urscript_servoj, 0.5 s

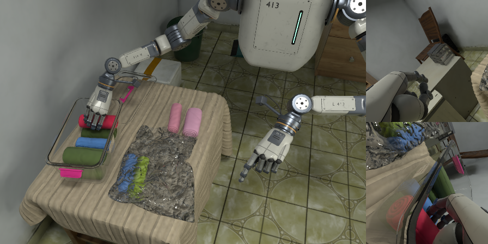R joints -18 35 44 68 -111 48 95, 283 -587 595, 9 -39 -92, 97 24 0, 47, tips 15 17 124, 22 79 125, 4 79 125, -13 77 121, -28 79 109. L joints 40 40 -80 119 -7 -60 71, 428 22 708, 33 -12 -94, -87 35 -35, 0, tips 32 -78 94, 29 -110 121, 5 -40 64, -10 -38 58, -22 -38 55. Torso joints 443. Camera 979 1 1458, -65 -23 -72, -31 95 -2
servoj([-0.3202, 0.6086, 0.7615, 1.1884, -1.9372, 0.8360, 1.6663]) # right
rq_move(131) # right
set_thumb([0.015, 0.017, 0.124]) # right
set_index([0.022, 0.079, 0.125]) # right
set_middle([0.004, 0.079, 0.125]) # right
set_ring([-0.013, 0.077, 0.121]) # right
set_little([-0.028, 0.079, 0.109]) # right
servoj([0.6973, 0.7011, -1.3928, 2.0841, -0.1291, -1.0461, 1.2315]) # left
rq_move(255) # left
set_thumb([0.032, -0.078, 0.094]) # left
set_index([0.029, -0.110, 0.121]) # left
set_middle([0.005, -0.040, 0.064]) # left
set_ring([-0.010, -0.038, 0.058]) # left
set_little([-0.022, -0.038, 0.055]) # left
set_torso([0.443])

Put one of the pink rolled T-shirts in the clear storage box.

servoj([-0.3414, 0.6144, 0.7724, 1.2298, -1.9469, 0.8522, 1.7047]) # right
rq_move(109) # right
set_thumb([0.015, 0.012, 0.124]) # right
set_index([0.021, 0.082, 0.125]) # right
set_middle([0.004, 0.082, 0.125]) # right
set_ring([-0.013, 0.082, 0.121]) # right
set_little([-0.028, 0.084, 0.109]) # right
set_thumb([0.033, -0.078, 0.095]) # left
set_ring([-0.010, -0.037, 0.059]) # left
set_little([-0.022, -0.037, 0.055]) # left
